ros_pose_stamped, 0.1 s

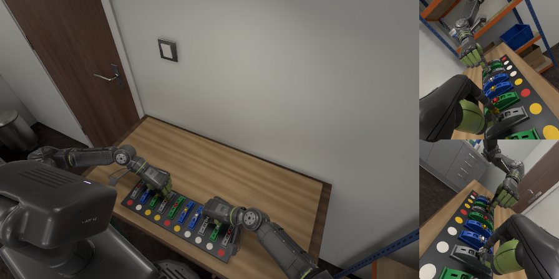R 340 -67 80, -1 33 -95, -10 94 33, 0, tips 15 36 124, 16 56 126, 6 44 65, -10 42 58, -21 40 53. L 312 118 81, 3 -31 -95, -18 93 -31, 0, tips 15 -37 125, 16 -56 126, 7 -45 64, -10 -42 57, -22 -41 52. Base. Camera 78 -280 883, 53 40 -74, 59 -80 -1
right_pose: {position: {x: 0.3398, y: -0.0665, z: 0.0801}, orientation: {x: -0.049, y: 0.985, z: 0.165, w: 0.001}}
right_gripper: {position: 0.0000}
right_thumb: {thumb_x: 0.0149, thumb_y: 0.0361, thumb_z: 0.1245}
right_index: {index_x: 0.0163, index_y: 0.0557, index_z: 0.1255}
right_middle: {middle_x: 0.0063, middle_y: 0.0437, middle_z: 0.0646}
right_ring: {ring_x: -0.0099, ring_y: 0.0415, ring_z: 0.0580}
right_little: {little_x: -0.0214, little_y: 0.0403, little_z: 0.0526}
left_pose: {position: {x: 0.3122, y: 0.1180, z: 0.0806}, orientation: {x: -0.094, y: 0.983, z: -0.157, w: 0.001}}
left_gripper: {position: 0.0000}
left_thumb: {thumb_x: 0.0152, thumb_y: -0.0366, thumb_z: 0.1247}
left_index: {index_x: 0.0159, index_y: -0.0557, index_z: 0.1263}
left_middle: {middle_x: 0.0066, middle_y: -0.0445, middle_z: 0.0642}
left_ring: {ring_x: -0.0099, ring_y: -0.0422, ring_z: 0.0573}
left_little: {little_x: -0.0217, little_y: -0.0414, little_z: 0.0522}
base: {forward: 0.0000, left: 0.0000, turn_left: 0.000}

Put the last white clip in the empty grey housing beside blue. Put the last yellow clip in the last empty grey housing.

right_pose: {position: {x: 0.3401, y: -0.0661, z: 0.0792}, orientation: {x: -0.049, y: 0.986, z: 0.160, w: 0.002}}
right_gripper: {position: 0.0001}
right_thumb: {thumb_x: 0.0160, thumb_y: 0.0438, thumb_z: 0.1223}
right_index: {index_x: 0.0174, index_y: 0.0481, index_z: 0.1229}
right_middle: {middle_x: 0.0062, middle_y: 0.0436, middle_z: 0.0644}
right_ring: {ring_x: -0.0101, ring_y: 0.0417, ring_z: 0.0578}
right_little: {little_x: -0.0211, little_y: 0.0404, little_z: 0.0524}
left_pose: {position: {x: 0.3117, y: 0.1186, z: 0.0797}, orientation: {x: -0.093, y: 0.983, z: -0.159, w: 0.002}}
left_thumb: {thumb_x: 0.0162, thumb_y: -0.0470, thumb_z: 0.1221}
left_index: {index_x: 0.0173, index_y: -0.0452, index_z: 0.1228}
left_middle: {middle_x: 0.0066, middle_y: -0.0446, middle_z: 0.0642}
left_ring: {ring_x: -0.0099, ring_y: -0.0425, ring_z: 0.0572}
left_little: {little_x: -0.0210, little_y: -0.0405, little_z: 0.0527}
base: {forward: 0.0000, left: -0.0001, turn_left: 0.000}
